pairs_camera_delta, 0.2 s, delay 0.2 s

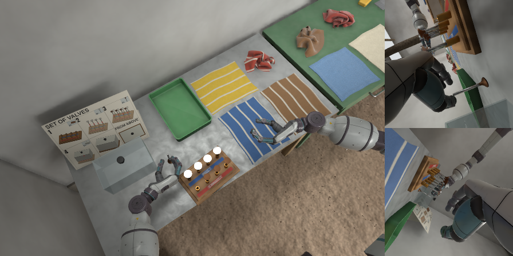R 303 -4 1188, -89 -38 24, -44 82 -35, 41, tips 21 27 153, 30 88 155, 6 89 154. L -118 163 1211, -8 -76 64, -99 12 2, 30, tips 21 -33 153, 30 -83 154, 6 -83 154. Base. Camera 1268, -6 -42 -91

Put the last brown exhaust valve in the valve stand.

R: position x=+0 y=+0 z=+0 rotation rx=+0.0 ry=-0.1 rz=+0.0 grip=+1 thumb thumb_x=+0 thumb_y=+0 thumb_z=+0 | L: position x=+3 y=+2 z=+37 rotation rx=+0.1 ry=-0.3 rz=-0.2 grip=-1 thumb thumb_x=+0 thumb_y=+0 thumb_z=+0 index index_x=+0 index_y=+0 index_z=+0 middle middle_x=+0 middle_y=+0 middle_z=+0 | base forward=+0 left=+0 turn_left=+0.0
